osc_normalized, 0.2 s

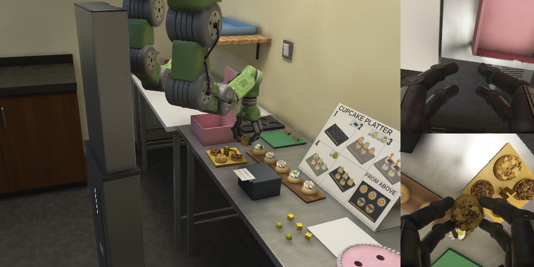R 440 60 107, 0 0 -100, -56 83 0, 32, tips 19 -24 145, 18 24 146, -18 23 146, -18 -24 146. L 356 462 144, 0 0 -100, 0 -100 0, 24, tips 18 20 147, 18 -20 147, -18 -20 147, -18 20 146. Base. Camera -341 -1073 724, 41 82 -40, 90 -45 2

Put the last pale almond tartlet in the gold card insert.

[-0.029, 0.261, -0.031, 0.000, 0.000, 0.000, 0.72, 0.000, 0.000, 0.000, 0.000, 0.000, 0.000, 0.000, 0.000, 0.000, 0.000, 0.000, 0.000, 0.000, 0.000, 0.000, 0.000, 0.000, 0.000, 0.62, 0.000, 0.000, 0.000, 0.000, 0.000, 0.000, 0.000, 0.000, 0.000, 0.000, 0.000, 0.000, 0.000, 0.000, 0.000]
